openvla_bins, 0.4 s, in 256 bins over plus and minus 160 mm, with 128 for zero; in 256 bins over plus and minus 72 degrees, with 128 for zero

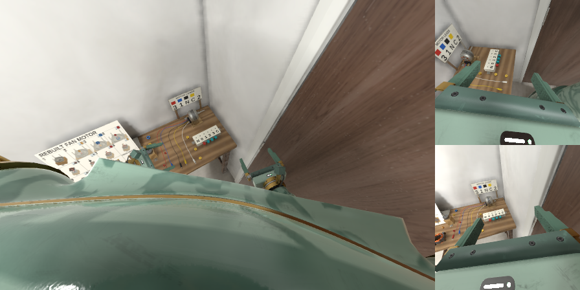R 155 47 582, -24 -66 71, 94 -35 0, 110. L -234 50 653, 66 -27 70, 51 84 -15, 110. Base. Camera 956, 0 -44 -90

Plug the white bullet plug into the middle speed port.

128 128 128 128 128 128 255 128 128 128 128 128 128 255 122 130 122
